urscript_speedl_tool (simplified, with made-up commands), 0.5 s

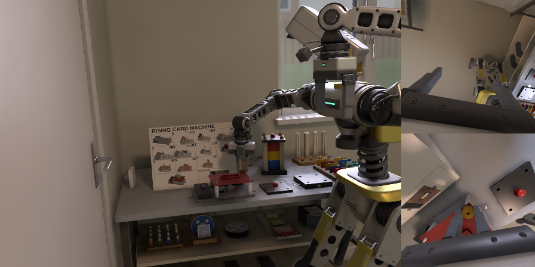R 161 448 1434, 0 100 0, 96 0 -27, 24. L 306 114 791, 0 100 0, -14 0 99, 110. Base. Camera 1293, -1 19 98, 100 6 0

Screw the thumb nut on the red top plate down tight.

right: speedl(in_tool([0.000, 0.001, 0.001, 0.00, 0.00, -0.12]), a=5)
right: rq_move(164)
left: speedl(in_tool([0.000, 0.000, 0.000, 0.00, 0.00, 0.00]), a=5)
left: rq_move(0)
set_base([0.000, 0.000, 0.000])
